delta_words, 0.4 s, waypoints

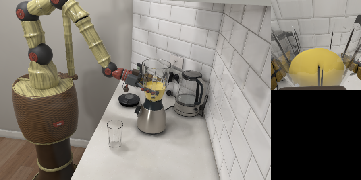R 147 509 1058, 95 26 -15, -16 1 -99, 132. Camera 763, 2 45 89, 100 -4 0

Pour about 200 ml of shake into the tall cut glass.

R left 2 tipaway 0 close 40
